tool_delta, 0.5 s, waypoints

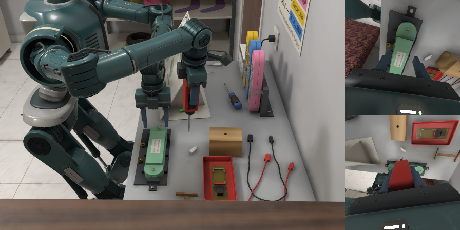R 35 598 944, -6 98 19, 18 20 -96, 42. L -81 760 1028, 3 100 -9, 100 -3 -2, 59. Base. Camera 1638, -2 58 82, 100 3 0

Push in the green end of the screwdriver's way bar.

R433516490512494584490 L474491446490460486442 B500500500
